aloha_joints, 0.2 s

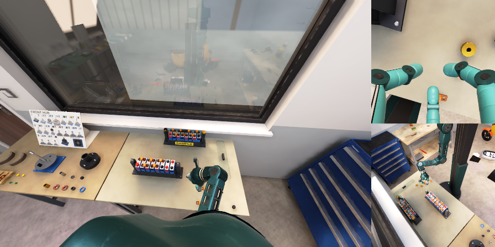R joints -10 -1 105 48 -102 94, 356 147 939, 3 13 -99, 28 -95 -12, 35, tips 0 -26 152, 22 13 152, -22 13 152. Torso joints 835. Base. Head 34 46. Camera 97 45 1731, 57 39 -72, 56 -83 0
[-0.169, -0.010, 1.836, 0.843, -1.778, 1.641, 0.24, 0.000, -0.026, 0.152, 0.022, 0.013, 0.152, -0.022, 0.013, 0.152, 0.835, 0.000, 0.000, 0.000, 0.599, 0.801]

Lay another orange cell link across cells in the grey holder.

[-0.060, -0.162, 1.907, 0.795, -1.717, 1.575, 0.23, 0.000, -0.026, 0.152, 0.023, 0.013, 0.152, -0.022, 0.013, 0.152, 0.835, 0.000, 0.000, 0.000, 0.599, 0.801]
